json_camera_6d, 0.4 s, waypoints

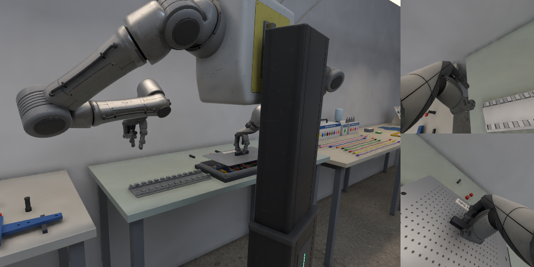R 216 94 1278, 0 98 21, -58 -17 80, 13, tips 16 36 134, 26 65 135, 7 65 135, -11 47 60. L -249 43 966, -1 98 18, 78 13 -62, 20, tips 15 -26 134, 17 -76 136, 7 -47 80, -11 -43 71. Base. Camera 1261, 2 -98 -18
{"right": {"position": [0.216, 0.094, 1.278], "rotation": [-0.816, 0.118, -0.565, -0.578, -0.171, 0.798], "gripper": 0.013, "thumb": [0.016, 0.036, 0.134], "index": [0.026, 0.065, 0.135], "middle": [0.007, 0.065, 0.135], "ring": [-0.011, 0.047, 0.060]}, "left": {"position": [-0.249, 0.043, 0.966], "rotation": [0.631, -0.133, 0.764, 0.776, 0.125, -0.619], "gripper": 0.020, "thumb": [0.015, -0.026, 0.134], "index": [0.017, -0.076, 0.136], "middle": [0.007, -0.047, 0.080], "ring": [-0.011, -0.043, 0.071]}, "base": [0.000, 0.000, 0.000]}

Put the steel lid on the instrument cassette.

{"right": {"position": [0.201, 0.105, 1.270], "rotation": [-0.815, 0.113, -0.569, -0.580, -0.170, 0.797], "gripper": 0.001, "thumb": [0.016, 0.053, 0.128], "index": [0.025, 0.057, 0.133], "middle": [0.006, 0.057, 0.132], "ring": [-0.011, 0.047, 0.060]}, "left": {"position": [-0.249, 0.043, 0.966], "rotation": [0.634, -0.140, 0.761, 0.773, 0.126, -0.621], "gripper": 0.019, "thumb": [0.014, -0.025, 0.134], "index": [0.017, -0.076, 0.135], "middle": [0.007, -0.047, 0.080], "ring": [-0.011, -0.043, 0.070]}, "base": [0.000, 0.000, 0.000]}
